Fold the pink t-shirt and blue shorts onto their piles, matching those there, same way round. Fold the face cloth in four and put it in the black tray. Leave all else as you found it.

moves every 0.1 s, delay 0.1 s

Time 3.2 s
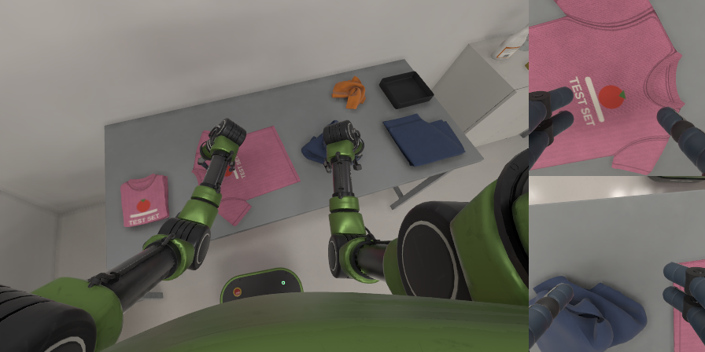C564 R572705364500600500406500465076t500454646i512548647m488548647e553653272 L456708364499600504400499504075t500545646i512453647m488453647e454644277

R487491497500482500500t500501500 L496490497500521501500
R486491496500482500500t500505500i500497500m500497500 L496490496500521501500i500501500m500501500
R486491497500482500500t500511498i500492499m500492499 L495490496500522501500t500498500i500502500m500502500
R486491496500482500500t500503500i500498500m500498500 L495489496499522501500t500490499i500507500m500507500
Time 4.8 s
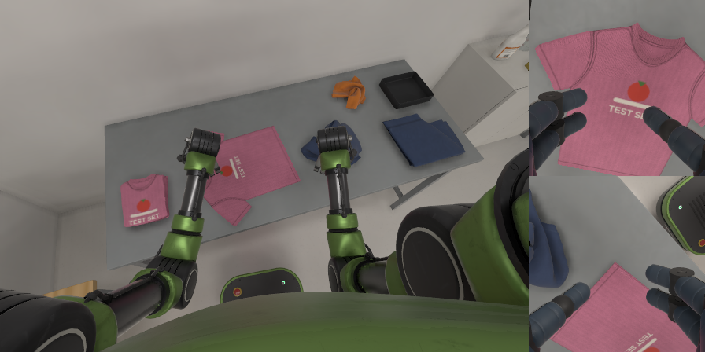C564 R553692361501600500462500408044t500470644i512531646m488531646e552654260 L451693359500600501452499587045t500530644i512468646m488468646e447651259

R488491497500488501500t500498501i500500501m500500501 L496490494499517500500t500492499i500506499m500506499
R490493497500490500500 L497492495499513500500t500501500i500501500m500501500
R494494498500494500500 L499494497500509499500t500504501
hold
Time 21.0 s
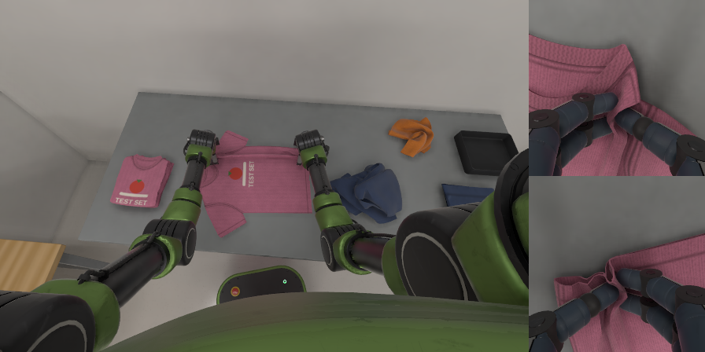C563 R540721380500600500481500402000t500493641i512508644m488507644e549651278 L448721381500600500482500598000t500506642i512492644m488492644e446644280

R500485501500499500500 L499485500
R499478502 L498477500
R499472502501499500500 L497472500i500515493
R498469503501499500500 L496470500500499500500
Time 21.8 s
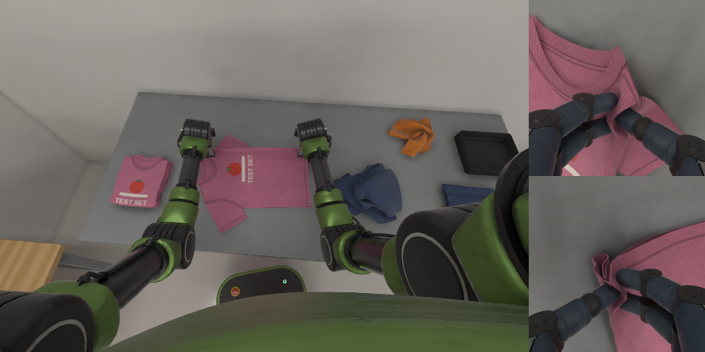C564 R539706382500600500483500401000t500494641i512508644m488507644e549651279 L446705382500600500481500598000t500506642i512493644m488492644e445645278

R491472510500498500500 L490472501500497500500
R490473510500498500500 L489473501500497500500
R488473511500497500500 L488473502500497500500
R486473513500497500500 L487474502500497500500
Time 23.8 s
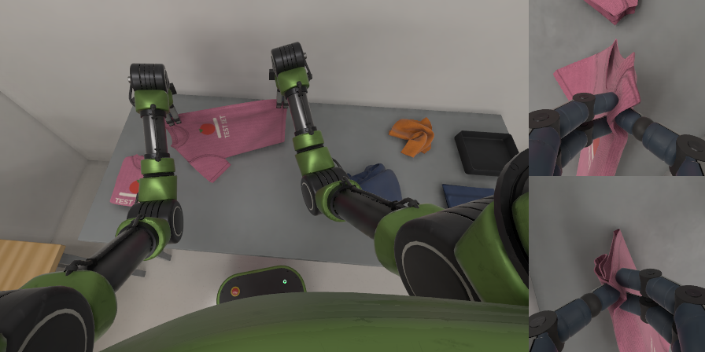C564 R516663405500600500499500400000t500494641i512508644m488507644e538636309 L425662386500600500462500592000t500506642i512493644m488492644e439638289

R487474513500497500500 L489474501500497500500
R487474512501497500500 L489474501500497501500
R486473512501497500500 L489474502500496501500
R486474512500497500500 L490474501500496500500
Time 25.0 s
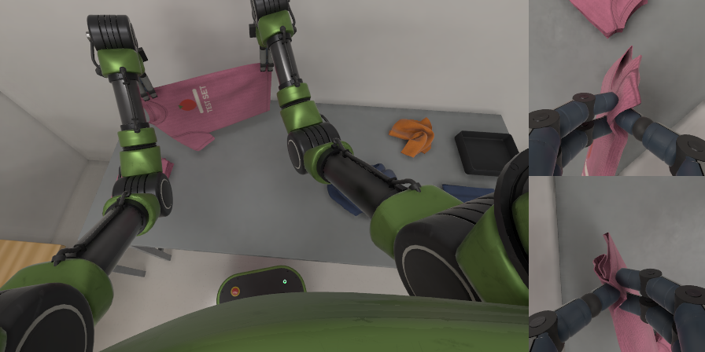C564 R502637419500600499509499400000t500494641i512508644m488507644e529617326 L414637389500600500451500587000t500506642i512493644m488493644e434627301

R496492503 L498491500
hold
R500498499
hold
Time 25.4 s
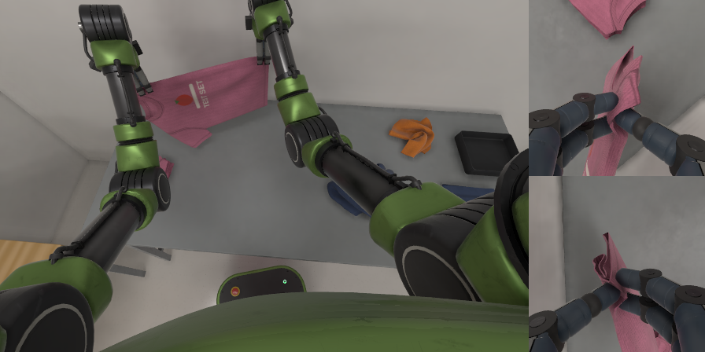C564 R500634421500600500510500401000t500494641i512508644m488507644e527614328 L413633389500600500449500586000t500506642i512493644m488493644e433626303

hold
hold
hold
R502499499
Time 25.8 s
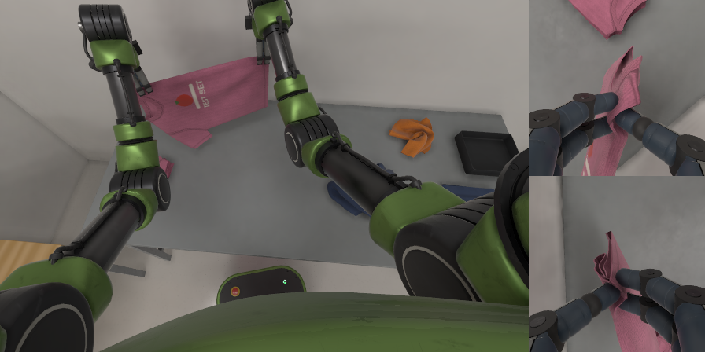C564 R500633421500600500510500401000t500494641i512508644m488507644e527614328 L413633389500600500449500586000t500506642i512493644m488493644e433626303

hold
hold
hold
R501499498
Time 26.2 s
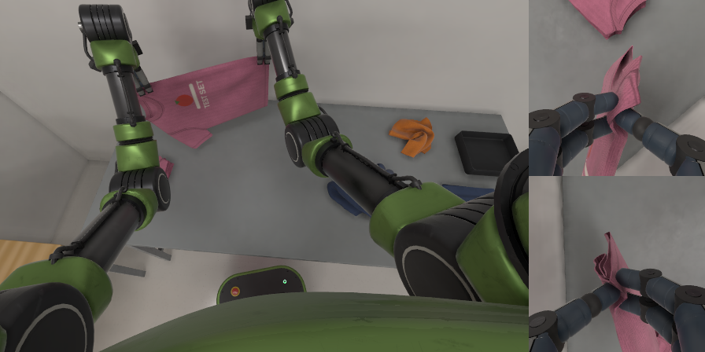C564 R500633421500600500510500401000t500494641i512508644m488507644e527614328 L413633389500600500449500586000t500506642i512493644m488493644e433626303

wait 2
R501503497 L501503497500499500500
R502507495 L502507494
R504513492499499500500 L503513491
R505516489 L504516488
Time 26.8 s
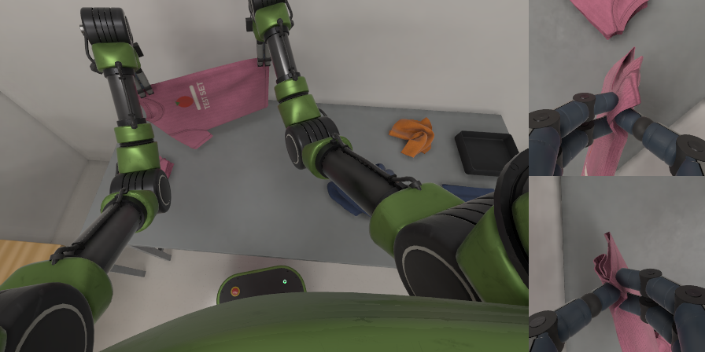C564 R500635420500600500510500401000t500494641i512508644m488507644e528615328 L413635388500600500448500586000t500506642i512493644m488493644e433626302

R506519486 L506519485
R507521483 L507521482501499501500
R508520480501500501500 L508520480
R509519478502500501500 L508519478502500501500
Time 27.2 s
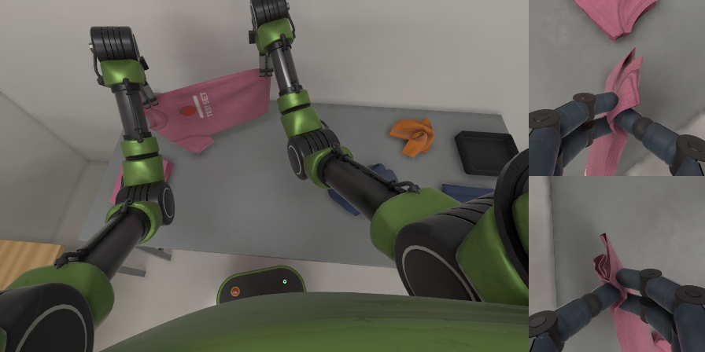C564 R502642415500600500511500401000t500494641i512508644m488507644e529621324 L415642384500600500448499585000t500506642i512493644m488493644e435631297

R509518476503500501500 L509517476503500501500
R509517475504500501500 L509517475503500501500
R509517474504500501500 L509517474503500501500
R510517474504500501500 L509517474503500502500
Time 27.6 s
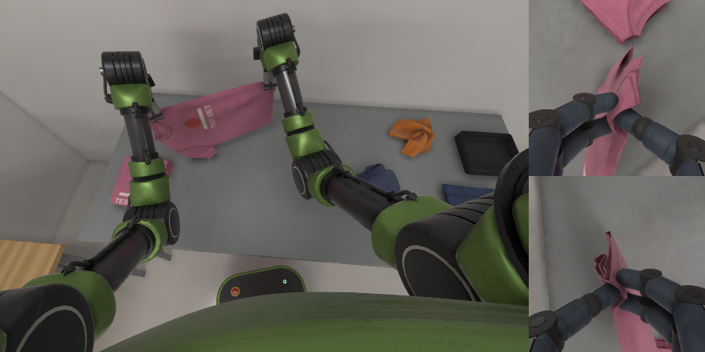C564 R505648408499600504511504401000t500494641i512508644m488507644e532630315 L417648376499600504448496585000t500506642i512493644m488493644e437639287

R510518475503500501500 L509518475504500502500
R509518476503501501500 L509519477504500501500
R509519477503501502500 L509519477503500501500
R508520478503500502500 L508520477503500501500
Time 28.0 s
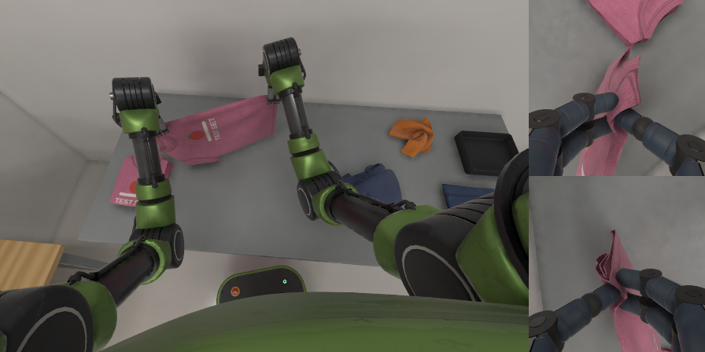C564 R508655400497600508511508401000t500494641i512508644m488507644e536638306 L420655368497600508448491585000t500506642i512493644m488493644e439645276

R509521478503500501500 L508520477503500501500
R508520478503500501500 L508521478503500501500
R508520477503500501500 L508521478503500501500
R508520478503500501500 L508521478504500502500
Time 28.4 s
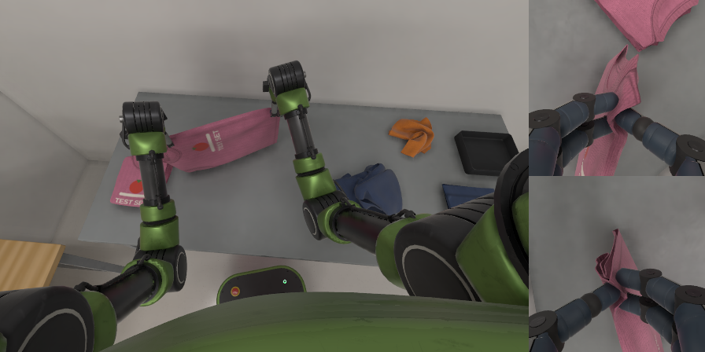C564 R510662393496599512510512401000t500494641i512508644m488507644e539644295 L423662361496599512448488585000t500506642i512493644m488493644e441649265

R509521478503500501500 L508521478
R509521478504500501500 L508521478504500501500
R508521478504500502500 L508521478503500501500
R508521478504500501500 L508521478504500501500
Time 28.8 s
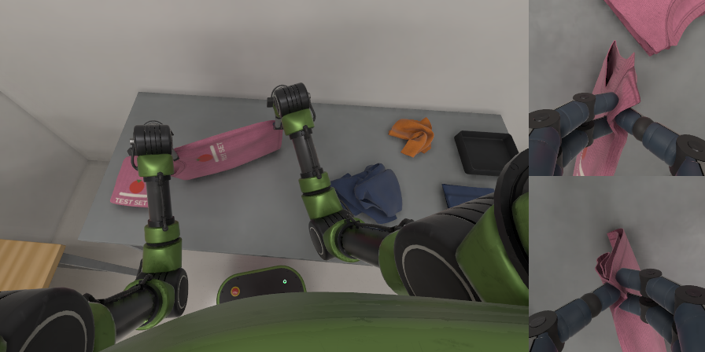C564 R513670385494598516510517402000t500494641i512508644m488507644e544650282 L426671353494598516449483584000t500506642i512493644m488493644e443653250

R508521478503500501500 L508520478503500502500
R508521478503500501500 L508521478503500501500
R508521478503500501500 L507521478503500501500
R509521478503500501500 L507521478503500501500
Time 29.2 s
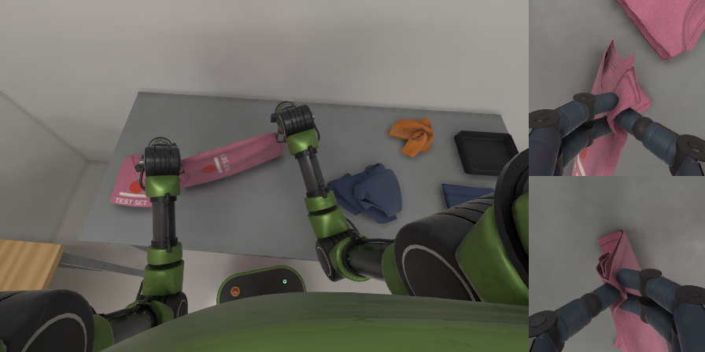C564 R516677379493598519510520403000t500494641i512508644m488507644e547652274 L428677347492598519449479583000t500506642i512493644m488493644e444654241

R509521478503500501500 L508521478503500501500
R508521478503500502500 L508521478503500501500
R508521479503500502500 L508521478504500501500
R508521479503500501500 L508521479504500501500
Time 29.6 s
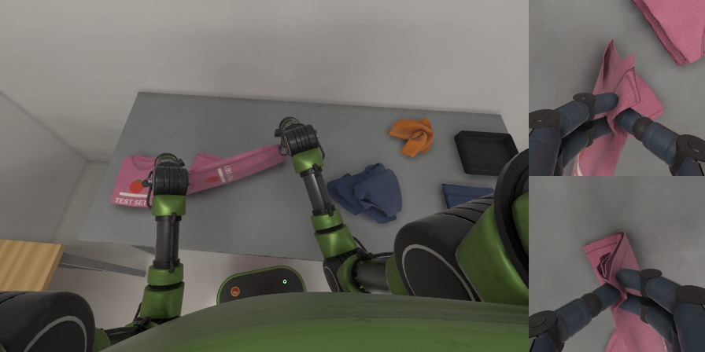C564 R518684372491597523510524403000t500494641i512508644m488507644e551654263 L431684340491597523449476583000t500506642i512493644m488493644e444653230

R508521479503500501500 L507521479503500501500i500515493
R508521478503500501500 L508522479503500501500
R508521478503500501500 L508522478503500501500
R508521478503500501500 L508521478503500501500t500481489
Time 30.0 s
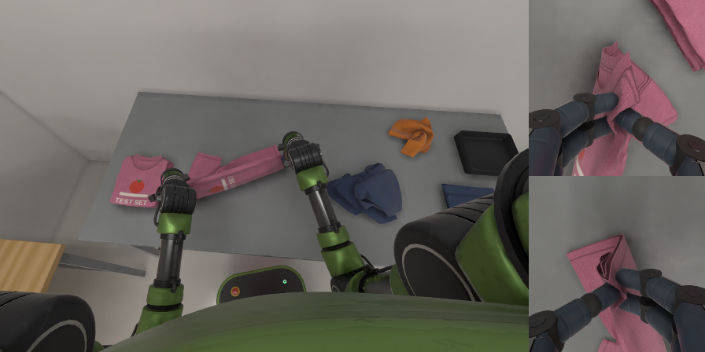C563 R521692365490596526510527404000t500494641i512508644m488507644e554654253 L433692333490596527449472582000t500506642i512493644m488493644e443652219

R508521478503500501500 L508520477503500501500
R509520477503500501500 L508520477503500501500
R509520477504500501500 L508520477503500502500
R509519477504500501500 L508520478504500501500
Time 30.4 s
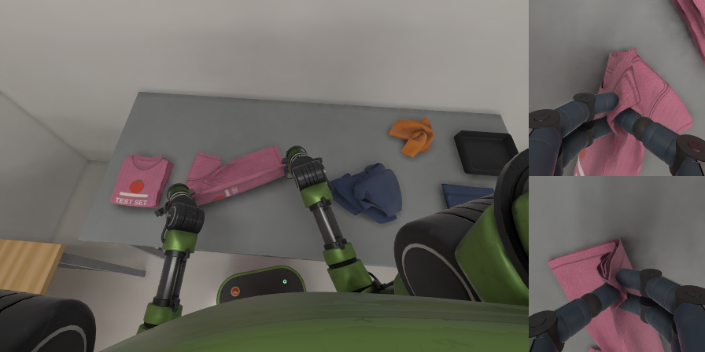C563 R524699357489595529509531405000t500494641i512508644m488507644e557653243 L436699326489595530450469581000t500506642i512493644m488493644e440650210

R508519477504500502500 L508519477504500501500
R508519477503500502500 L508519477504500501500
R509519476503500501500 L508519476503500502500
R509518476504500501500 L508519476503500501500
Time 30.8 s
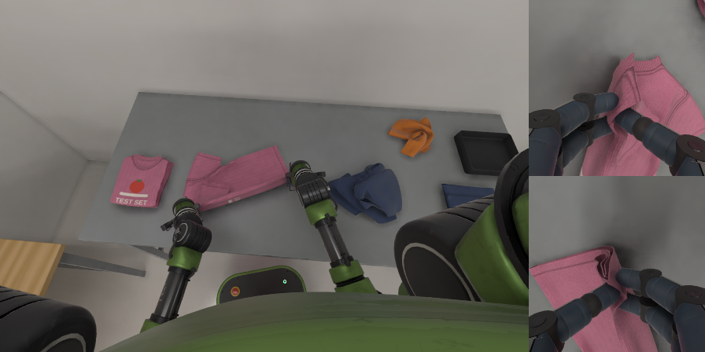C563 R526706350487593533509535407000t500494641i512508644m488507644e560651234 L439706318487593534450464579000t500506642i512493644m488493644e436647203

R509518476504500501500 L509518476503500501500
R509518476504500502500 L509518476504500501500
R509517477504500502500 L508516477504500502500
R508515479 L507515479
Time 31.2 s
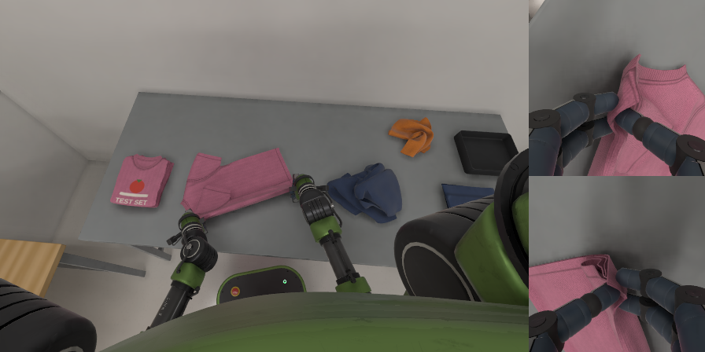C563 R529712342486592538508539408000t500494641i512508644m488507643e562648225 L442712310486591538451460577000t500506642i512493644m488493644e429644199

R507512483503500501500 L506512483503500501500
R505509487 L505509488
L503505493
R501502496
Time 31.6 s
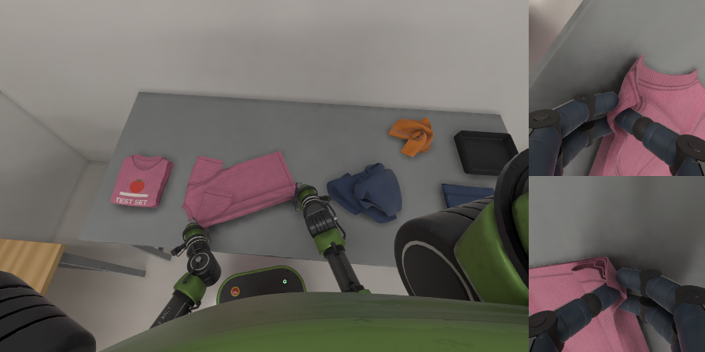C563 R531716337485590541508542410000t500494641i512508644m488507643e563645220 L444716305485590541451457576000t500506642i512493644m488493644e422642199

hold
hold
hold
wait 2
R501500501 L500500500
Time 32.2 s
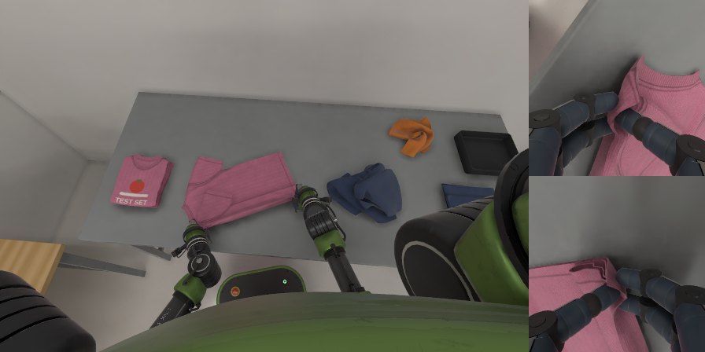C563 R531716336485590541508542410000t500494641i512508644m488507643e563645219 L444717305485590541451457576000t500506642i512493644m488493644e421642199

R501500502
hold
R500500501
L500500500
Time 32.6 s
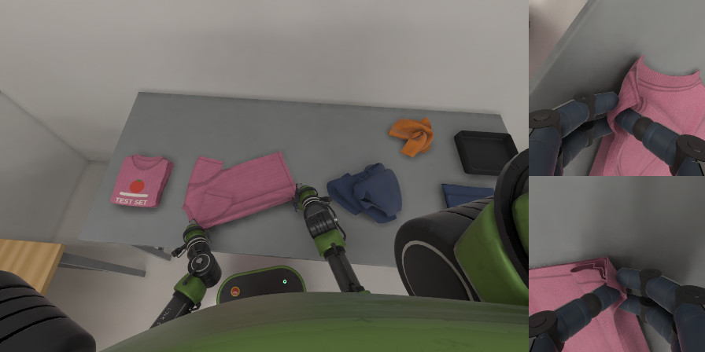C563 R532716336485590541508542410000t500494641i512508644m488507643e563645219 L444717305485590541451457576000t500506642i512493644m488493644e421642199

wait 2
Rt500516491i500486494m500487494 Lt500484491i500513494m500513494
Rt500515492i500487494 Lt500485493i500512495m500512495
Rt500510496i500491497m500492497 Lt500490496i500507497m500508497
R500500499t500497501i500502500m500503501 Lt500502501i500498501m500498501
R501500498501501500500t500487504i500510502m500511503 L500500498t500513503i500489502m500489502
Ri500509502 Lt500511503i500491502m500492502
R501500497t500484503i500513502m500513502 L501499497501501500500t500515502i500487501m500487501
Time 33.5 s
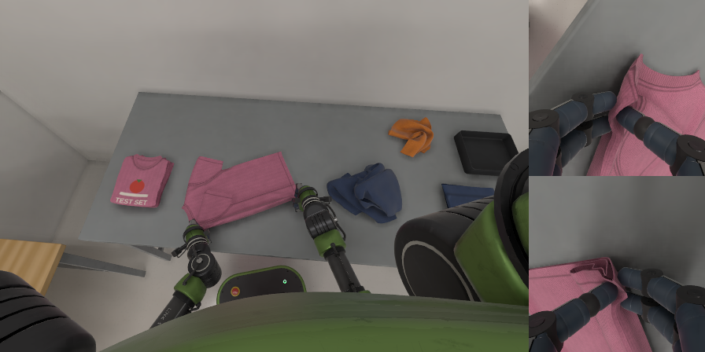C563 R531716336485590541507542410004t500490643i512511645m488511645e563645219 L444717305485590541451457576004t500510643i512490645m488489646e421642199

R501500497t500494501i500506501m500506501 L501499497t500506501i500495501m500495500
R501500496t500493500i500507500m500507500 L502499496t500507500i500492500m500492500
R501499496t500497500m500504500 L502499495500500500500i500496500m500496500
R501499495t500496500i500504500m500504500 L502499495t500504500i500495500m500496500
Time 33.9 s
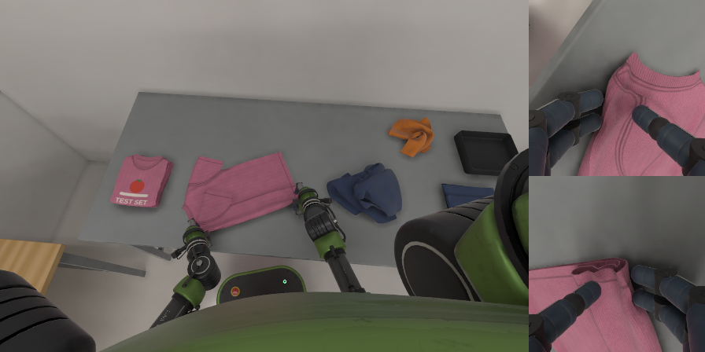C563 R532716335485590542507543410029t500476645i512522647m488522647e564644218 L444717303485590542452456576029t500524645i512478647m488478647e419642199

R502498494t500498500 L502497494
R503489491498500499500 L503488490498500499500
R505477488496500498500 L504477487496500499500m500499500
R504469489493500498500 L504469489493500498500
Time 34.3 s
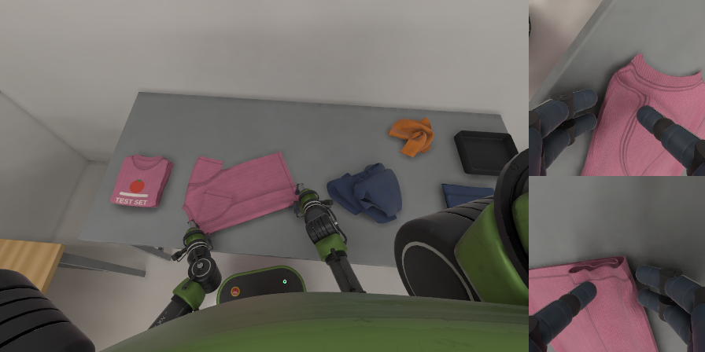C563 R532715333485590541507543410035t500473646i512525647m488525647e564643216 L445715301485590541452457576034t500526645i512475647m488475647e417641198

R502466494492500497500 L504466495492501497500
R498468505491500497500 L502468507491501497500
R495471516491500497500 L502471520491502498500
R492475526491500497500 L501475533491503498500
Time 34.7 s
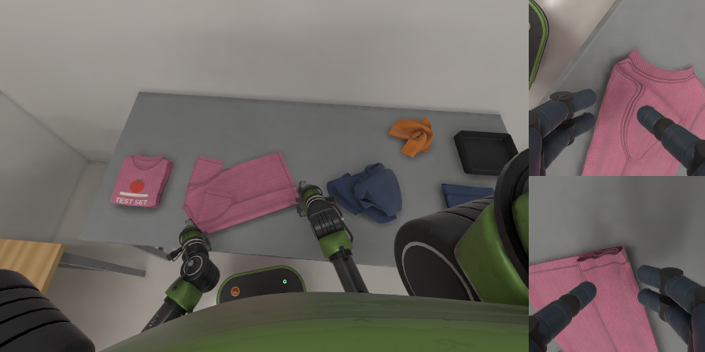C563 R533703332489594532508533406035t500473646i512525647m488525647e565644217 L446703300489594532451467581035t500526645i512474647m488475647e420640196

R490478533491500497500 L500478541491504498500
R488481537491500497500 L500481546491505498500
R488484539492500497500 L500483548492506498500
R488489537492500497500 L500489547492506499500
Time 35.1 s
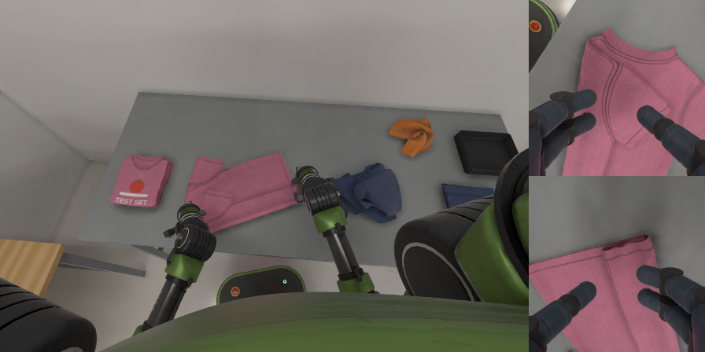C563 R530697340492597523509524403035t500473646i512525647m488525647e561649228 L446697311492597523454476585035t500526645i512474647m488475647e431646202

R489494533493500497500 L500493544493506499500
R490497530494500498500 L500497541493506499500
R491499528494500498500 L500498539494506499500
R491500527494500498500 L500499539494507499500
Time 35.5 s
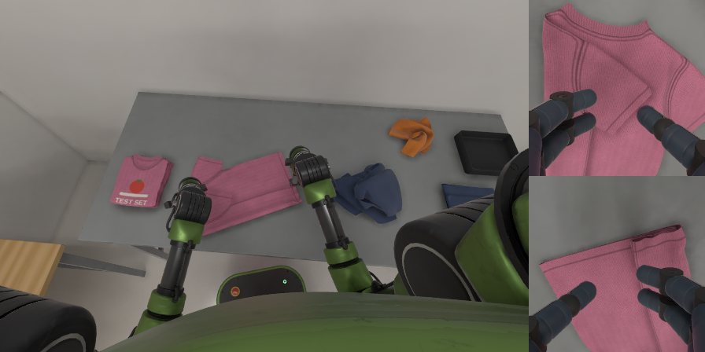C563 R526694352495599515510515402035t500473646i512525647m488525647e556653245 L447694326495599514460485590035t500526645i512474647m488475647e440652218

R491500527495500498500 L501500540495507499500
R491501526495500498500 L501502540495507498500
R492502526495500498500 L501503540495507498500
R492504526496500498500 L501504540496508498500
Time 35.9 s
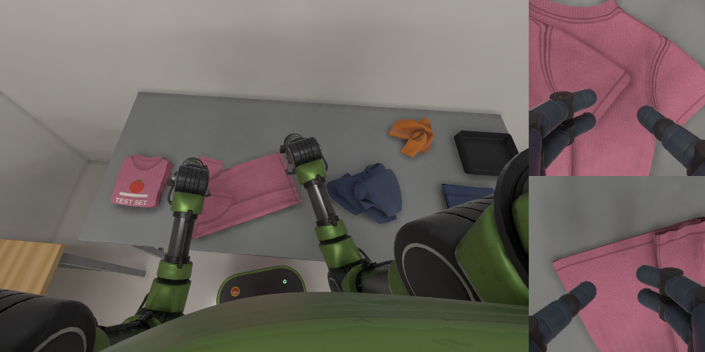C564 R523695363497600507510507401035t500473646i512525647m488525647e551654261 L447695342497600507468493594035t500526645i512474647m488475647e444654239

R492505525496500498500 L501505541496508499500
R492507523497500499500 L501506539497508499500
R493507521497500499500 L502506535497508499500
R494507517 L501506528498506499500
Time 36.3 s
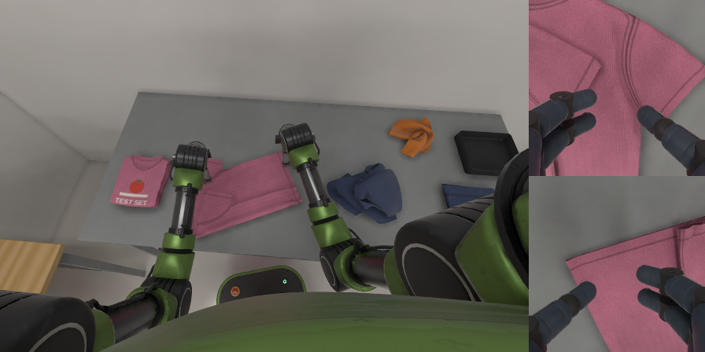C564 R521697370499600502510503401035t500473646i512525647m488525647e548653269 L447697354499600502476498597035t500526645i512474647m488475647e445653250

R496505512 L501505521499505499500
R498503506500500500500 L500503512
hold
hold
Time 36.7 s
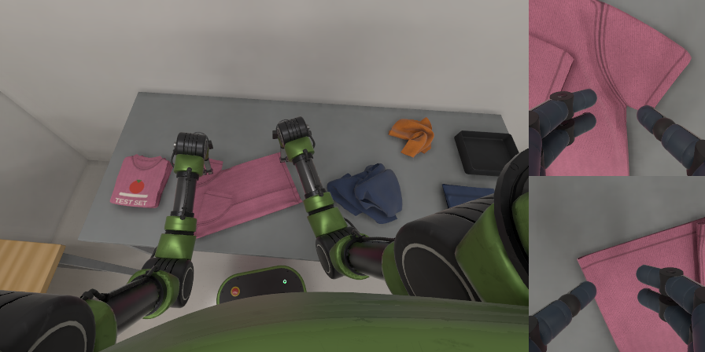C564 R519699375500600501510501401035t500473646i512525647m488525647e547652275 L448699362500600500482500598035t500526645i512474647m488475647e445651259

hold
hold
hold
hold
R499499499
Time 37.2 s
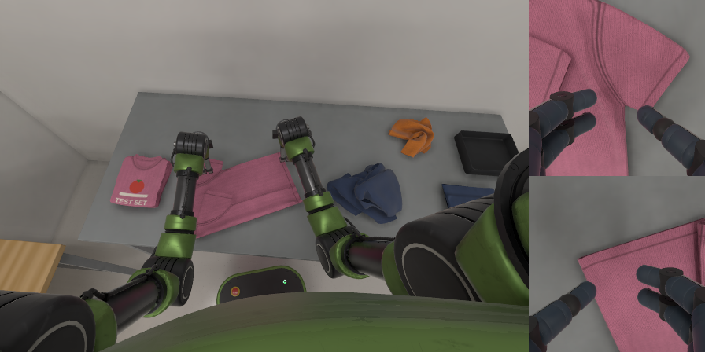C564 R519699375500600501510501401035t500473646i512525647m488525647e547652275 L448699363500600500483500598035t500526645i512474647m488475647e445651259

hold
hold
hold
R499502501500499500500t500501500i500499500m500498500 L499502503i500501500
R497505504i500499500m500499500 L498505507500501501500t500499500m500501500
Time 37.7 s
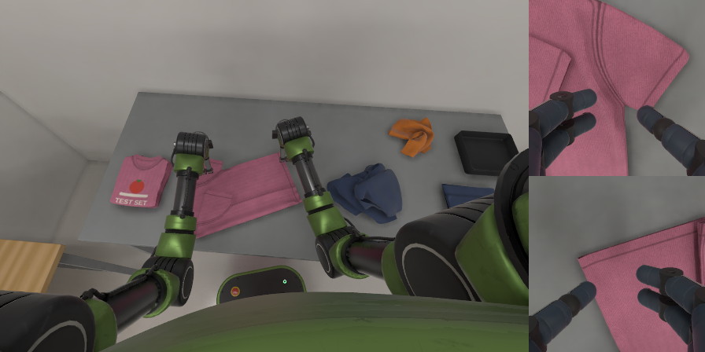C564 R519699375500600501510501401035t500473646i512525647m488525647e547652275 L448699363500600500483500598035t500526645i512474647m488475647e445651259

R495510507499499500500t500504499i500497499m500496499 L497510513t500496499i500503499m500503499
R493514510499499500500t500503500i500497500m500497500 L496514516500502500500t500498500i500502500m500502500
R492518511t500505499i500496499m500495499 L496519518500502500500t500496499i500503499m500503499
R492521511500499500500t500501500i500499500m500499500 L495522517500502500500t500501500i500499500m500499500
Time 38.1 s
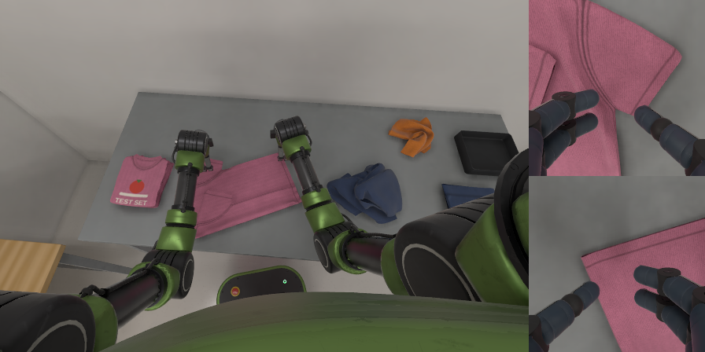C564 R517703378500600499511499401029t500477645i512522646m488522647e546651278 L447703368500600500484500599030t500524645i512476646m488477646e445650263

R494523509t500503499i500498499m500497499 L496524514i500500501m500500501
R495525507t500499501i500500501m500501501 L496524512t500501501i500500501
R496525505 L497524508
R497524503 L498523506
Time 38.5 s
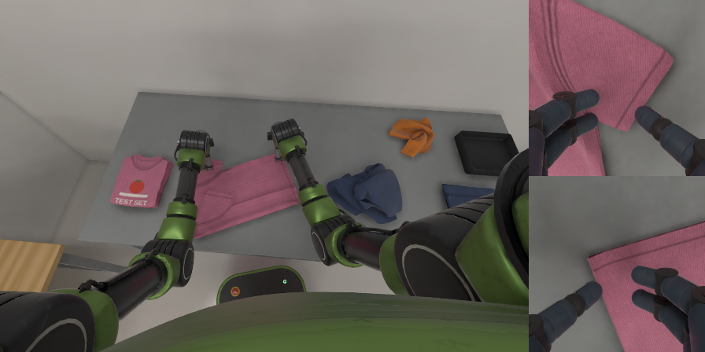C564 R515711382500600499512499401026t500478645i512521646m488521647e544650282 L445711373500600499486500599031t500524645i512477647m488476647e445648269

R498520501 L499520503
R499515501 L500516501
L500509500
R500503499
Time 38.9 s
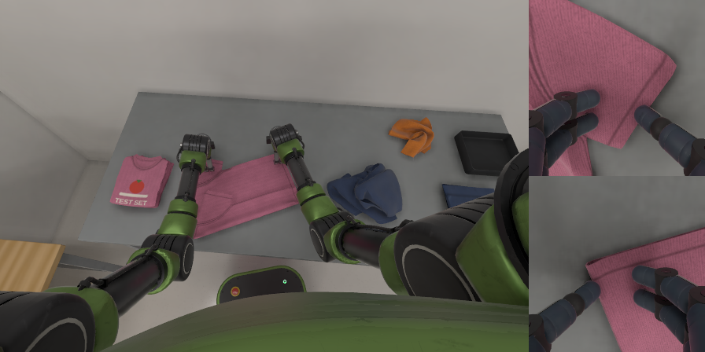C564 R514718382500600499512499401027t500477646i512521647m488522647e543649284 L445719374500600500486500599030t500524646i512477647m488477647e445647271

R500500499
hold
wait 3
R500501499 L500500499
L500501499
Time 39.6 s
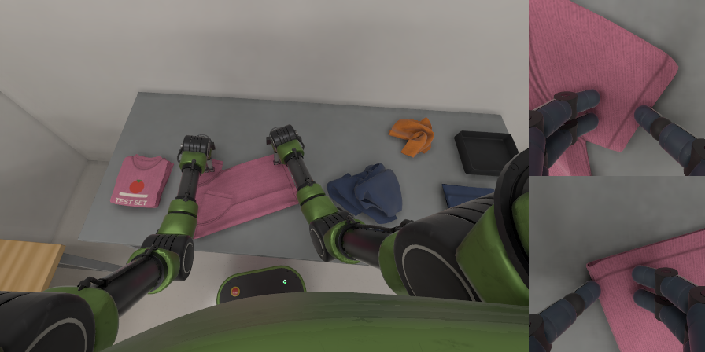C564 R514719383500600500512500401027t500477646i512521647m488522647e543649284 L445719374500600500486500599030t500524646i512477647m488477647e445647272

R500501499 L500502499
R500501499 L500503499
L500503499
R501501499 L500503499
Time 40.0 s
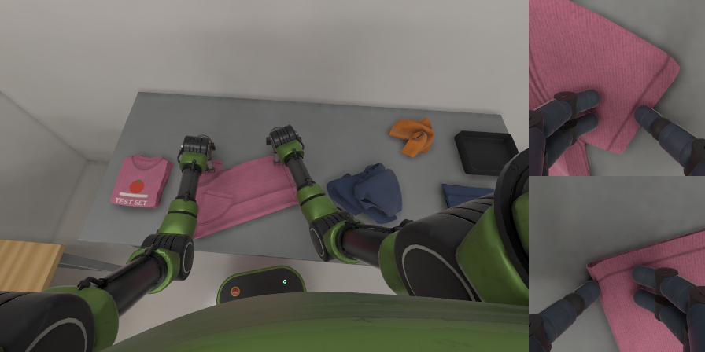C564 R514719383500600500512500401027t500477646i512521647m488522647e543649284 L445720374500600500486500599030t500524646i512477647m488477647e445647272

R500501499 L500503499
R500502499 Lt500501500m500500499
hold
Rt500501500i500499500m500498500 L500502498t500499500i500501500m500501500
R500502499t500502500i500498500 Lt500495499i500504499m500504499
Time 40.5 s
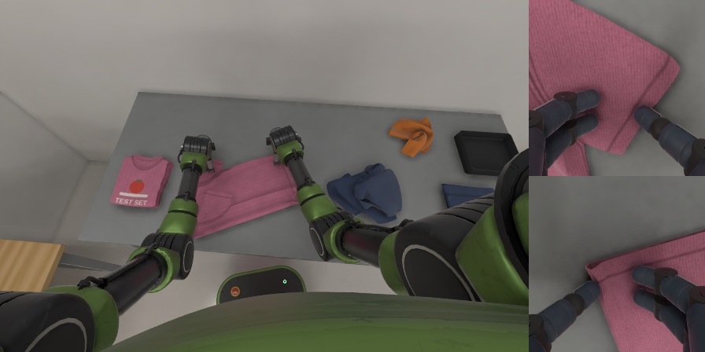C563 R514720383500600500512500401027t500477646i512521647m488521647e543649285 L445720375500600500486500599030t500524645i512477647m488477646e445647273

R501502498t500503500i500497500m500497500 L500502496t500489497i500509498m500509498
R501502497t500507497i500494498m500494498 L500502496t500482493i500515495m500515495
R501501496t500514495i500489497m500488496 L500502496t500477489i500519493m500519493
Rt500519491i500485494m500484494 L501501497t500483492m500515495
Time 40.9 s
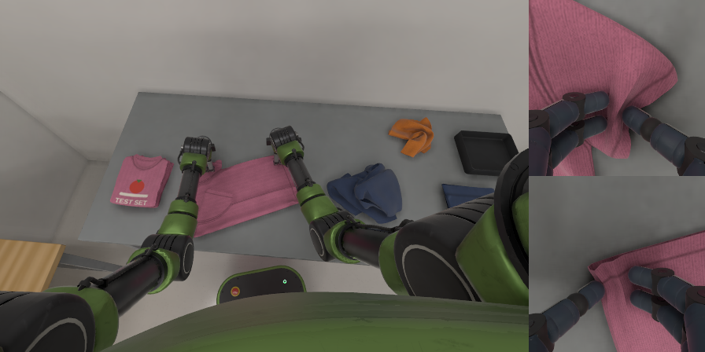C564 R514720382500600499512499401017t500483644i512517646m488517646e543649284 L445721374500600500486500599005t500510641i512488644m488488643e445647272

R500500497t500518492i500485495m500485495 L501500497t500492497i500508498m500508498
R500500497t500512495i500489496m500489496 L501501496t500495499i500506499m500506499
R500501496t500508497i500493498m500491497 L500502496t500493498i500507498m500507498
R501501496t500508497m500492497 L500503495i500507498
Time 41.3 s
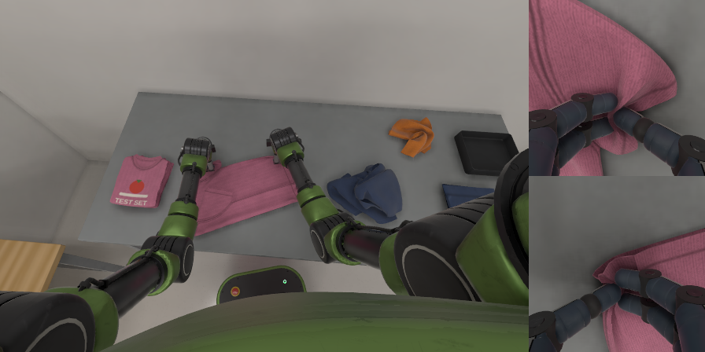C564 R514721381500600500512500401000t500495640i512507643m488507643e544650283 L445721373500600500486500599000t500506640i512492643m488492643e445648271

R501501496t500510496i500491497m500490496 L500503495t500490496i500509497m500509497
Rm500489496 Lt500488494i500511496m500510496
R500502498 Li500510496
Rm500490496 L500504497t500489495m500509496
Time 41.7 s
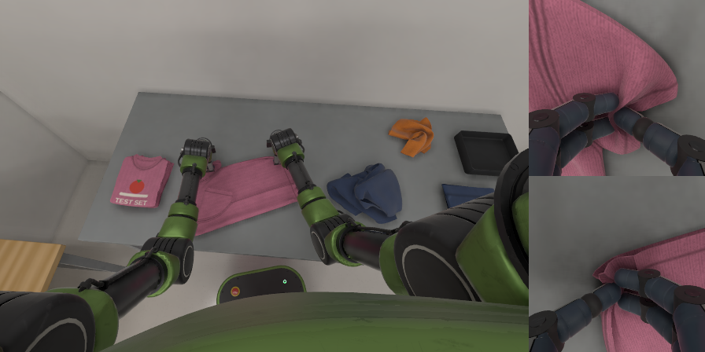C564 R514721381500600500512500401000t500495641i512506644m488507644e544650283 L445721373500600500486499599000t500506640i512493643m488493643e445648270

R500503499t500509496i500493497m500491496 Lt500490496i500508497m500509497
Rt500507497i500494498m500492497 L500503497m500508497
Rt500509496i500492497m500491496 Lt500487494i500510496m500510496
R500502499t500513493i500489495m500487494 Lt500484492i500513494m500513494
Rt500515492i500487494m500486494 Lt500483491i500514494m500514494
Rt500516491i500486493m500485493
Rt500517491m500484493 Li500515493m500515493
Lt500483490
hold
Ri500486493m500484492
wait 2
R500501498 L501500497
R501499498 L501497496500500500500
